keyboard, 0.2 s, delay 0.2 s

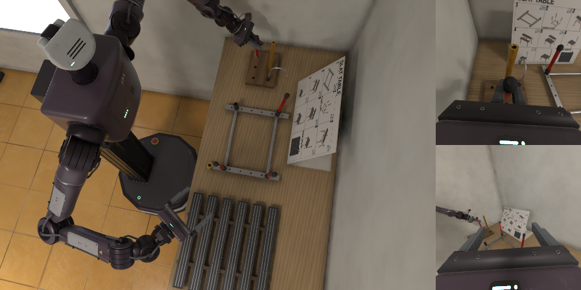R -136 1120 181, 74 5 67, 67 9 -74, 102. L 100 1347 919, 73 62 -28, -33 -4 -94, 15. Base. Camera 1541, -6 95 32, 100 6 0

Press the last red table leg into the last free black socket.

R> d8 f4 w4 i6 e1 j5 x37 L> a23 f2 s41 k1 e4 l1 x14
